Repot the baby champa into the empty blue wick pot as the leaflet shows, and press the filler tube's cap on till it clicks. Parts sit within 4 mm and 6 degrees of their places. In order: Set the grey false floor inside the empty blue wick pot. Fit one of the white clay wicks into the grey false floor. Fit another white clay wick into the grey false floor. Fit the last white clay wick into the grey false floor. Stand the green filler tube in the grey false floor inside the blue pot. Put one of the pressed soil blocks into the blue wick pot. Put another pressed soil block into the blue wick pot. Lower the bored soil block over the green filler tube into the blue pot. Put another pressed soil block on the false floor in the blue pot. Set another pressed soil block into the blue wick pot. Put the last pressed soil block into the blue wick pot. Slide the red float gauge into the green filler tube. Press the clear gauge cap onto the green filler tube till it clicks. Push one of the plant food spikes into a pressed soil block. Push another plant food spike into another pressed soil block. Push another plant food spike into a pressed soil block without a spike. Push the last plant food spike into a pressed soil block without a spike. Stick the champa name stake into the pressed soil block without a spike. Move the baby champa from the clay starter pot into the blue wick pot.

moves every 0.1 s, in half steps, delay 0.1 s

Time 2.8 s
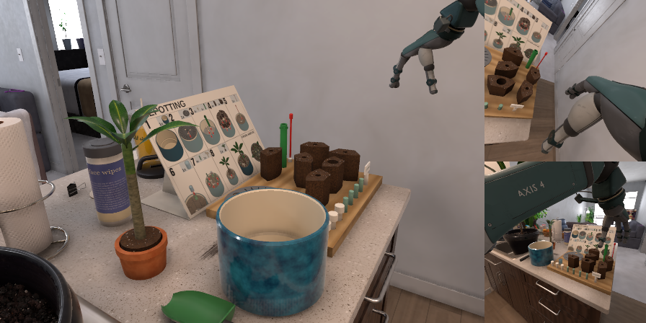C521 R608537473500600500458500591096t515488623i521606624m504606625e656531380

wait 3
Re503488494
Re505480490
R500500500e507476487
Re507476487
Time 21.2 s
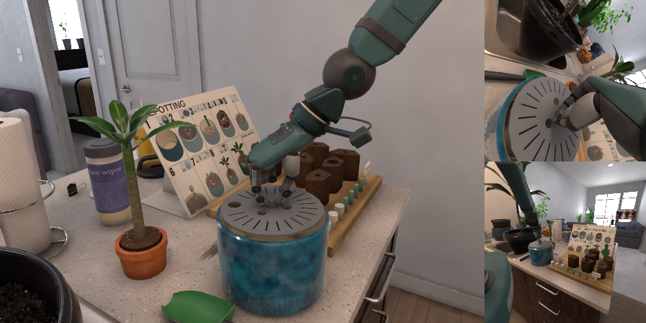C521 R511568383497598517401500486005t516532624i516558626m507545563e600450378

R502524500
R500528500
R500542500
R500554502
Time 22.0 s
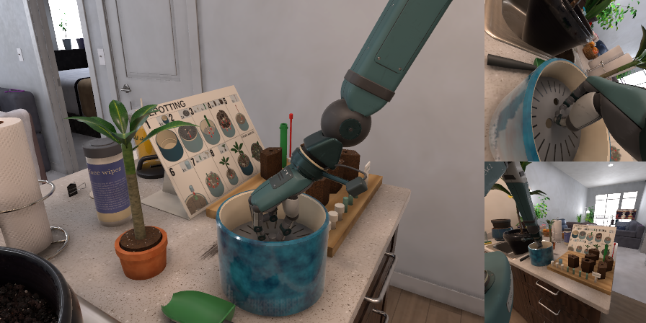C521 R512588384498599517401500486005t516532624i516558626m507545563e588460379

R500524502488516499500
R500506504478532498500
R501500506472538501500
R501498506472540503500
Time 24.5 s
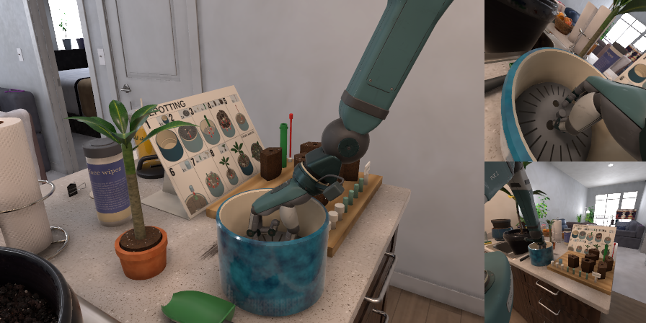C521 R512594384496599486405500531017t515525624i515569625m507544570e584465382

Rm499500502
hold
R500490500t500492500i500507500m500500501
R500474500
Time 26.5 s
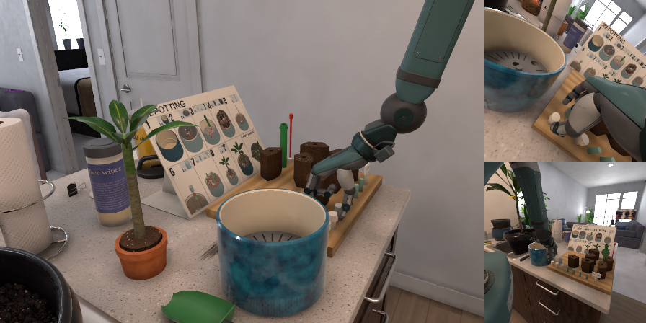C521 R542588409493599488415500553028t515517624i515576625m506543574e600453393

hold
R500500500
hold
R500506500t500505500i500495500
R500518500
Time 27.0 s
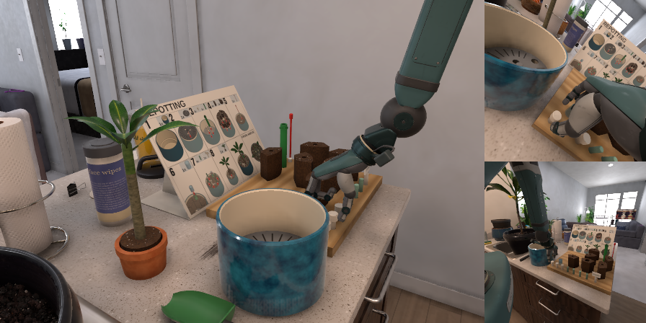C521 R543589409493599488415500553028t515517624i515576625m506543574e598454393

R500528500t500505500i500495500
R500530500t500504500i500495500
R500522500t500503500
R500510500t500503500i500495500
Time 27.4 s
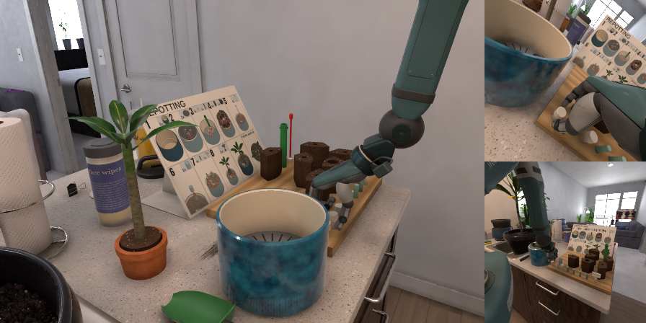C521 R543595409493599488415500552019t515523624i516569625m506543574e594458395

Rt500503500i500495500
Rt500504500i500495500
Rt500504500i500495500
Rt500504500i500495500
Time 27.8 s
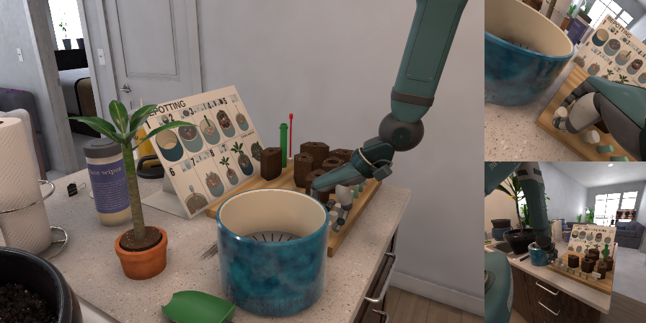C521 R543596409493599488415500552013t515526624i516564625m506543574e593459395

Rt500504500i500499500
Rt500502500i500496499
Rt500506498i501492497m500500497
hold
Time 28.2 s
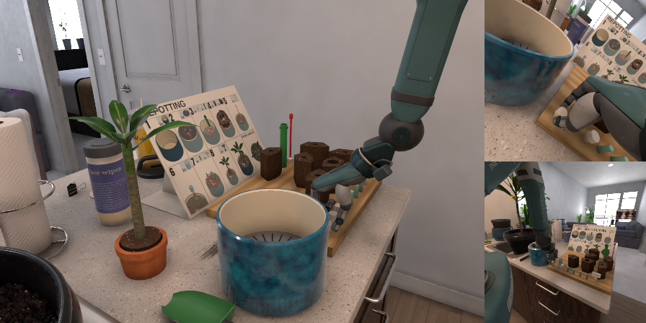C521 R543596409493599488415500552010t515529625i515562626m506543574e593459395

Rt500508498i501492498m500500497
R500488500m500500497
R500470500t501509498m500500497
R500446500i501492498m500500497
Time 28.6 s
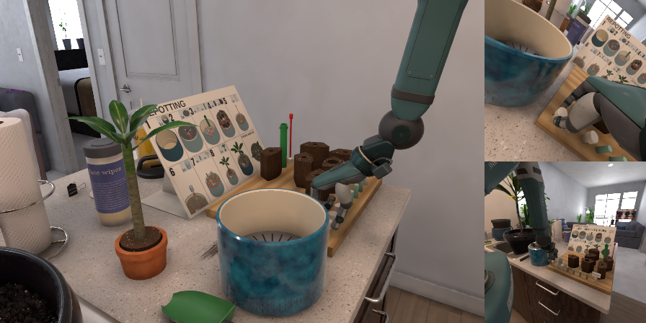C521 R542594409493599488415500552009t515529624i515561625m507544570e594458395

R500422500m500500497
R500406498m500500497
R498398498
R492396497500498500500m500500497
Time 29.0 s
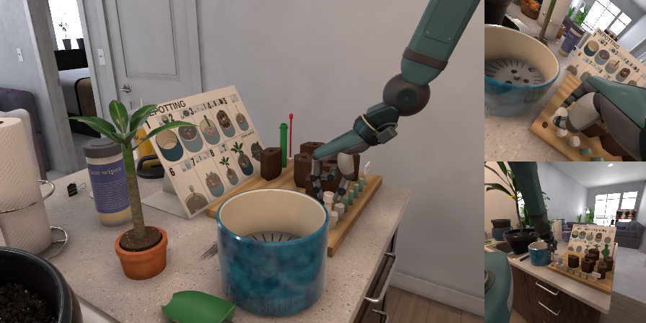C521 R542576409493599488415500552009t515529624i515561626m507544566e607448390

R487398493
R474416484500494500500
R453446472500490500500m500501498
R432484462500486500500
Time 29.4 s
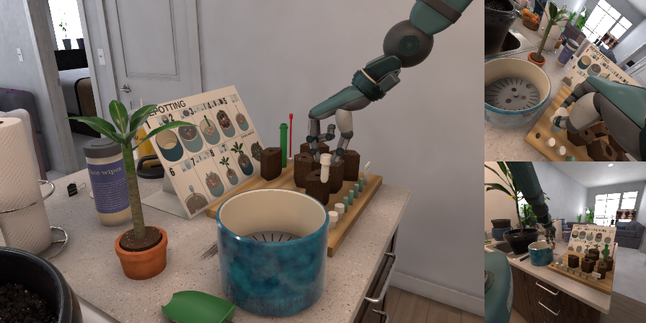C521 R538556407493599488413499549009t515529624i515561626m507544564e623439383

R421518451500484500500
R421536443498484500500
R424540437498484500500
R430542434500484500500
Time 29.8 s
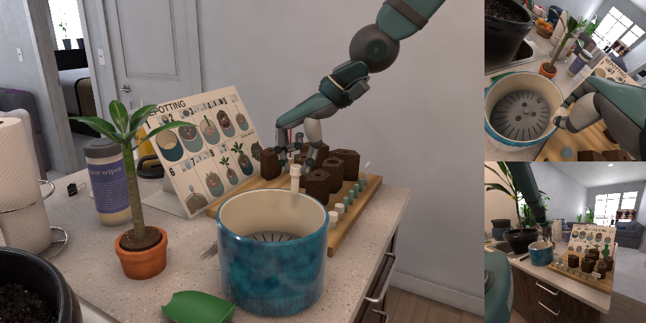C521 R522560396495599487408501539010t515529624i515561626m507545562e613443382

R432546434500484502500
R442558441500488502500
R462576457500492502500
R480576474500494502500
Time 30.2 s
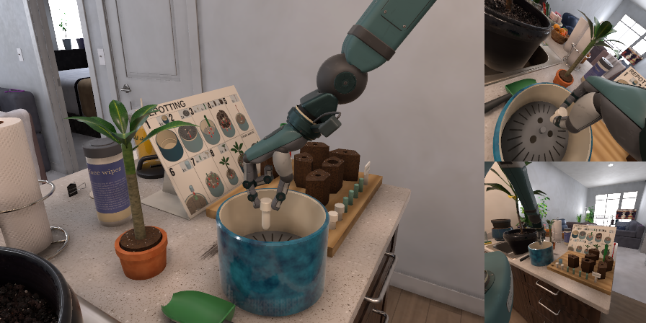C521 R508572384497599487404501529010t515529624i515561626m507545562e598452380

R493560489
R500538496
R502516498
R502504500
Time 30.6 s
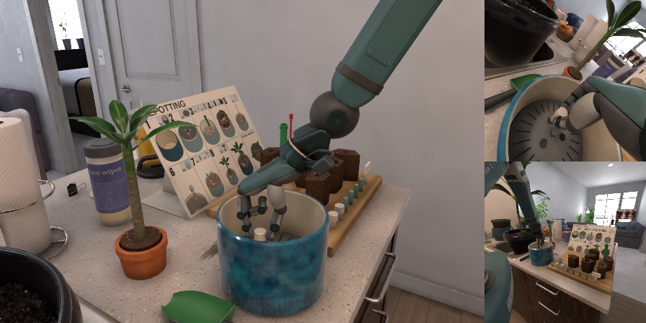C521 R506583382496599487404500527010t515529624i515561626m507545562e588460379

hold
hold
R498510500
R498522500
R498532500
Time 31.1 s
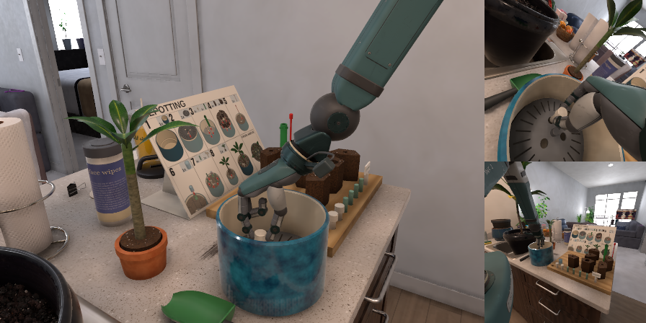C521 R506584382496599487404500527010t515529624i515561626m507545562e588461380

R498538500
R500538500
R502534500
R500520502
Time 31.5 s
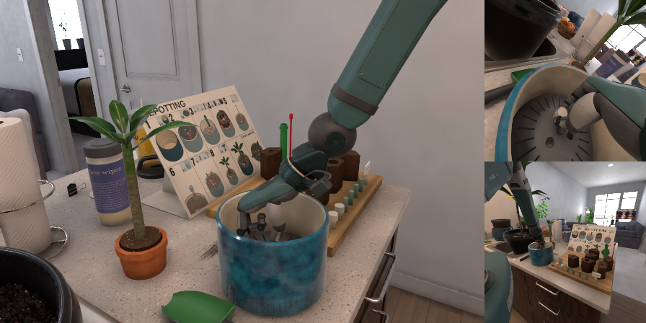C521 R506592382496599487404500527010t515529624i515561626m507545562e583466380

R500506502
hold
hold
Rt501506499i501494498
Rt500502500i500498500
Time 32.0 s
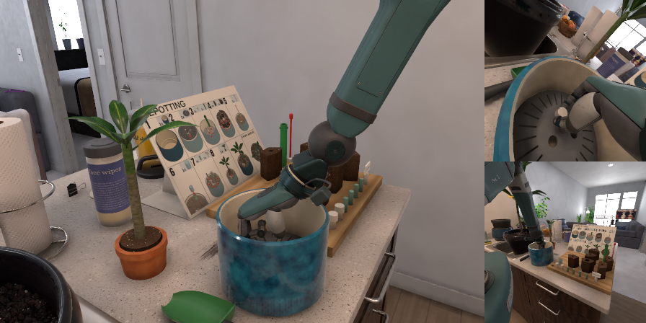C521 R506594382496599487404500527010t515529624i515561626m507545562e582467380

Rt500499500i500501500
Rt500497500i500503500
Rt500495500i500505500
Rt500493500i500509500m500499505
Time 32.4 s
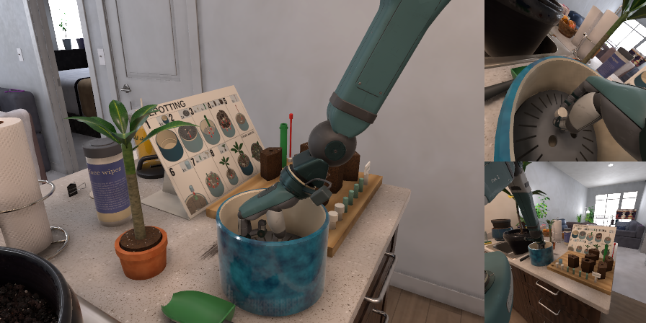C521 R506594382496599487404500527012t515527624i515562626m507545562e582467380

Rt500493500i500509500m500499504
Rt500494500i499508499m500498508
Rm499499507
Rt500499500i500502500m499500507
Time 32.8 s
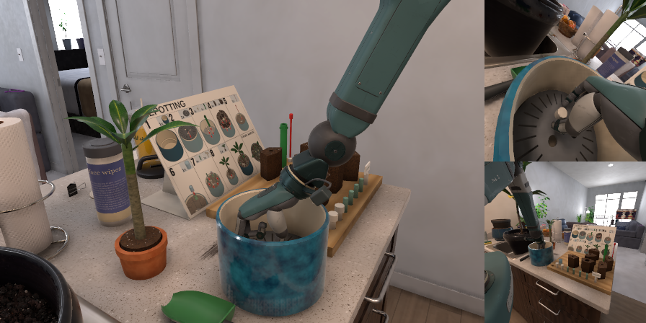C521 R506595382496599487404500527022t515521624i515572625m507543568e582467380

Rt501506500i501495500m500501503
Rt500510499i501490499m500501498
Rt501510499m500500497
R500496500
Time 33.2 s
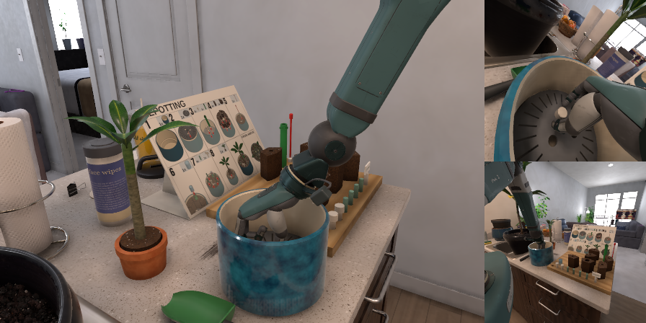C521 R506595382496599487404500527017t515525624i516569625m506543573e582467380

R500480500t500499500i500501500
R500458502t499492501i499508501m500500502
R507430509502500500500t499488501i499511501
R516414519504500500500t500490501m500500502
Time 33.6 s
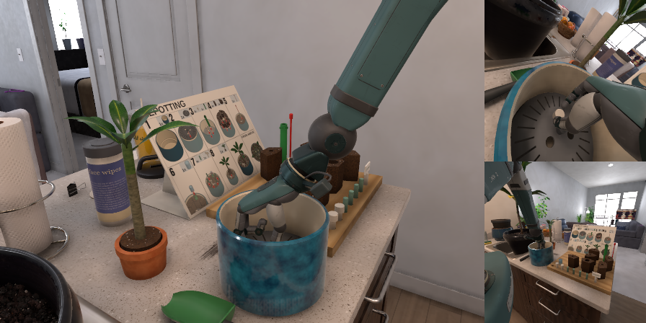C521 R506590382496599487404500527014t515527624i516568624m506543571e584464380

R529414536508498499500m500500502
R543424550512496499500i500502500
R556440561514496499500
R564456568516494497500
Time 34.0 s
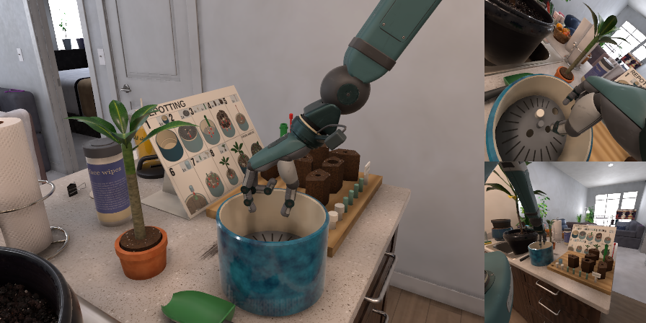C521 R512572389496600492403498525028t515517625i515576625m506543574e598452381

R571470572518494496500
R577482571518494494500
R582494567520494494500
R584510563520492494500
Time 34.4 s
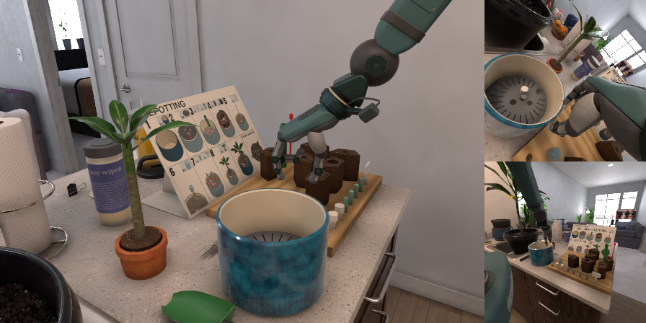C521 R528565404499600505402498521029t515517625i515577625m506543574e611444384

R577536553518494494500
R564562544514496495500
R547584530510496495500
R530592517506498497500
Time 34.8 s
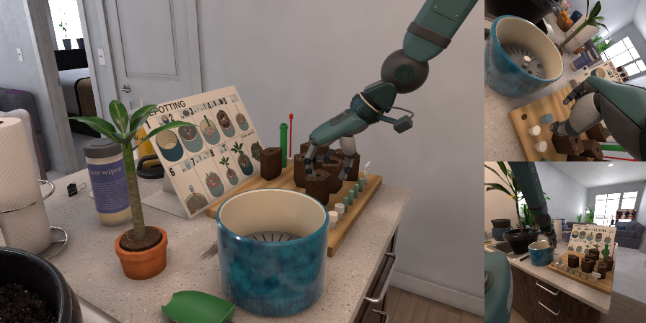C521 R544572415502598517401499516029t515517625i515577625m506543574e613444388

R515576511504498498500
R507552505
R502528502
hold
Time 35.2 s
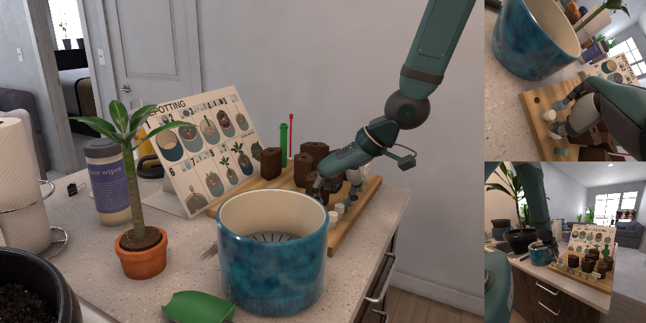C521 R548588418503598521401500515029t515517625i515577625m506543574e601452395

hold
hold
hold
R500512500t500506499i500496500
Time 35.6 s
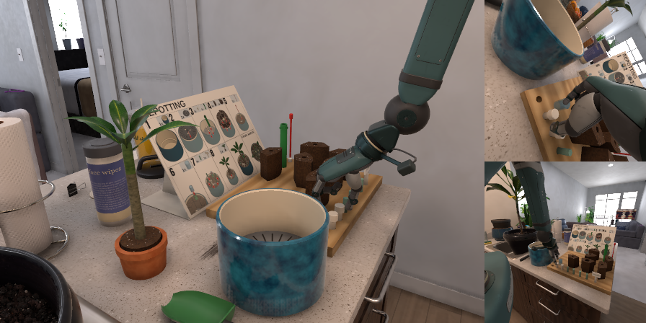C521 R548589418503598521401500515029t515517625i515577625m506543574e600453395

R500524500
R500530502t500505500i500495500
R500528502t500503500i500496500
R502516500t500503500i500496500
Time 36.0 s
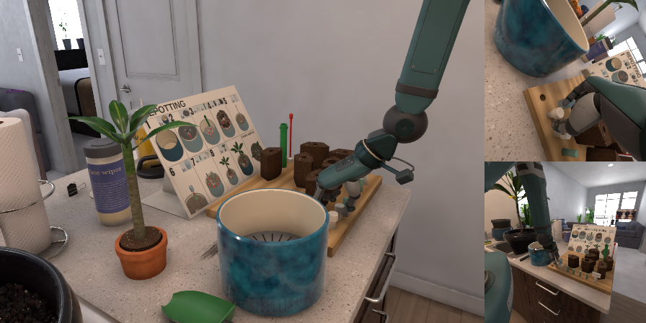C521 R548595418503598521401500515021t515522624i515572625m506543574e597456397

Rt500503500i500496500
Rt500503500i500496500
R500500500t500503500i500496500
Rt500504500i500496500
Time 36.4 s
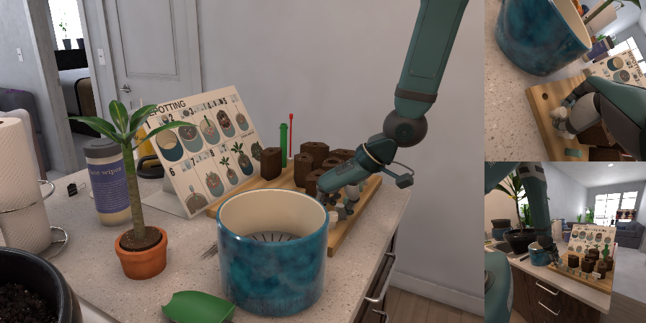C521 R548596418503598521401500515015t516526624i515568625m506543574e595458398

Ri500496500
Rt499504500i500496500
Rt499504500i500495500
Rt499500500i500499500
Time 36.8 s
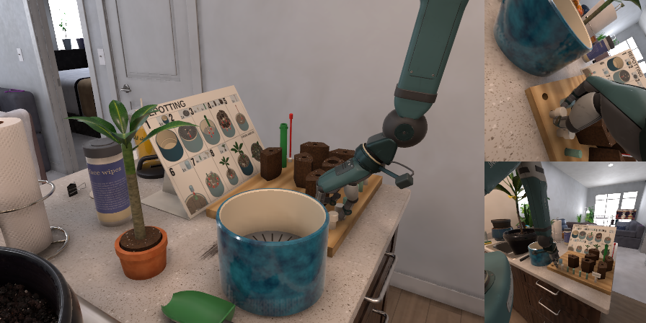C521 R548596418503598521401500515010t515529624i515564626m506543574e595458398

Rt501504499i501495499m500500499
R500498500t501507498i501493498m500500497
R500480500
R500458500t501508498i501492498m500500497
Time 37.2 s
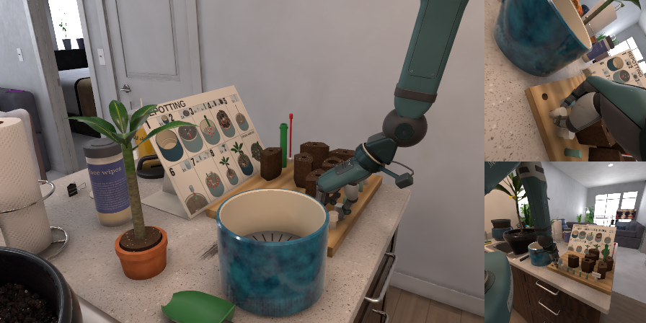C521 R548595418504598521401500515008t515530624i516563626m506543572e595458398

R500428498t501508498m500500497
R494406497m500500497
R485398491500496500500m500500497
R475400486500494500500
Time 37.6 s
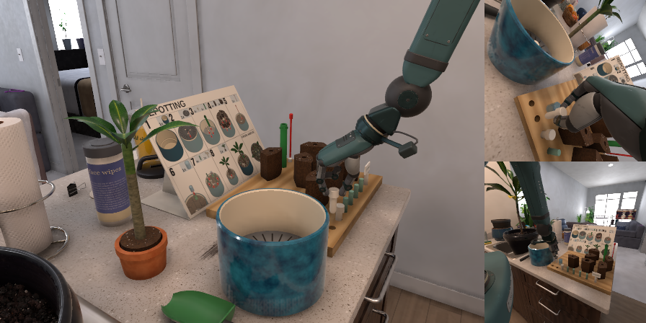C521 R547578417503598521401500514008t515530624i516563626m506543569e607448392

R456408476500490500500m500500497
R441420465500486500500
R429442452500484500500m500500497
R420464441498482500500
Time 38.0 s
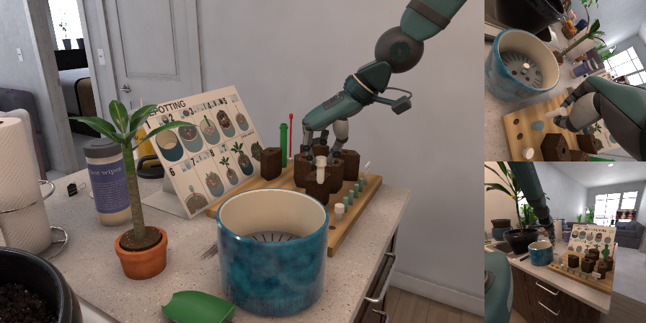C521 R537559411501598521400500506008t515530624i516563626m507543565e619441384

R418490433500482500500
R421514431500482500500m500501499
R434546436500484500500
R449574446500488502500
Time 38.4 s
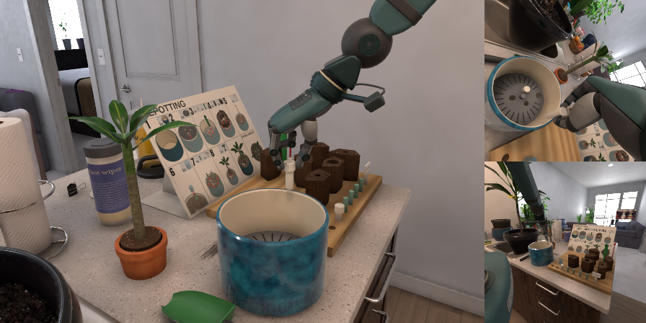C521 R519559398499598521400501492008t515530624i516563626m507544563e612444381

R466590461500492502500
R482596476500496502500
R495580486500498502500
R499556494
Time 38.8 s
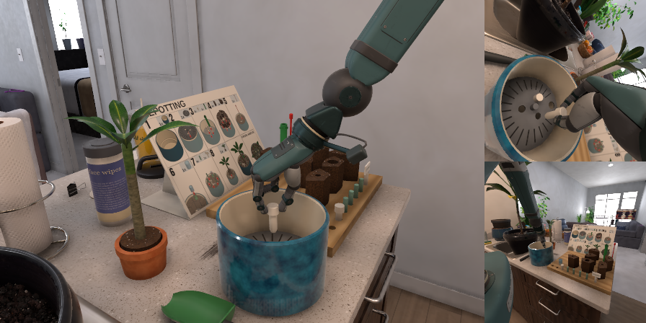C521 R513578391498598521401501486009t515530624i516563626m507544563e596454381

R502528498
hold
hold
R500500500
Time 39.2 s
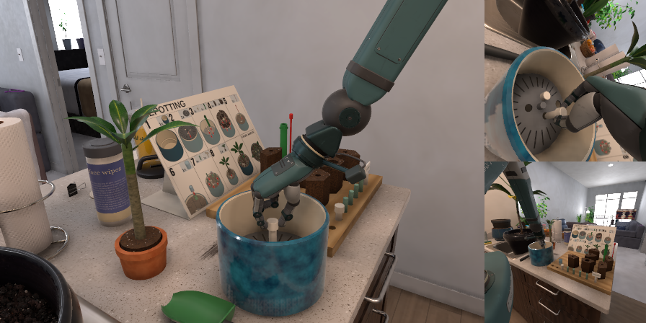C521 R513583391497598521401500486009t515530624i516563626m507544563e591458381

R500502500
R500510500
R498520500
R498532500500500500500
